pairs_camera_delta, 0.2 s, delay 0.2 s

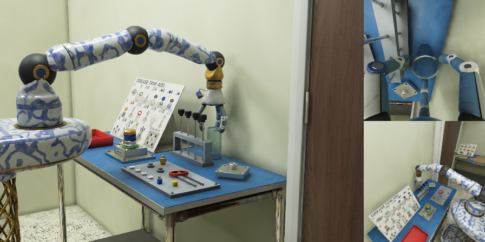R 121 24 1816, 0 98 20, 99 -3 13, 68, tips 0 -43 146, 36 21 147, -36 21 147. Base. Camera 472, 0 -98 -19

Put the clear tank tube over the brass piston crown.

position x=+0 y=+8 z=+2 rotation rx=+0.1 ry=+0.0 rz=-0.1 grip=+1 thumb thumb_x=+0 thumb_y=+0 thumb_z=+0 index index_x=+0 index_y=+0 index_z=+0 middle middle_x=+0 middle_y=+0 middle_z=+0 | base forward=+0 left=+0 turn_left=+0.0
